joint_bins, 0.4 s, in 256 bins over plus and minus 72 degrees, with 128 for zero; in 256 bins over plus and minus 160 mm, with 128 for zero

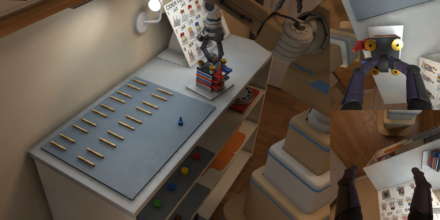R joints 132 10 -115 96 -69 38 84, 387 -134 267, 0 0 -100, 0 100 0, 126, tips 0 -74 146, 0 74 147. L joints 112 20 -121 89 -66 22 -7, 429 213 136, -4 -3 -100, 97 25 -4, 10, tips 0 13 144, 0 -14 146. Torso joints 504. Base. Camera -540 1041 871, 67 -42 -62, -53 -85 0

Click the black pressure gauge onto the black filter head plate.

128 128 128 128 128 128 128 255 128 128 128 128 128 128 127 128 128 128 128 128 128 30 128 158 145 128 85 160 128 128 128 128
